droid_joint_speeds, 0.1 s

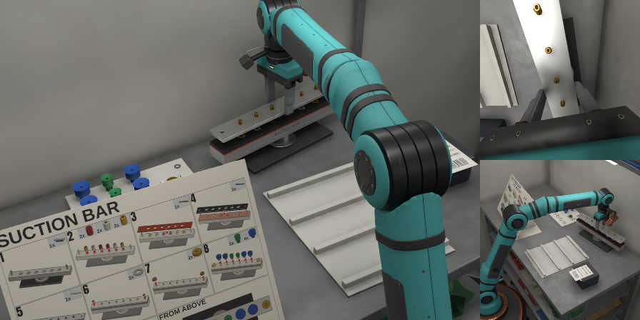R joints 24 20 72 0 88 68, 793 -326 119, 0 0 -100, 100 -4 0, 56. Base. Camera -109 515 849, 64 -50 -59, -64 -76 -4

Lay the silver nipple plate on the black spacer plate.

[0.00, 0.00, 0.04, 0.00, -0.04, 0.00, 0.58, 0.000, 0.000, 0.00]
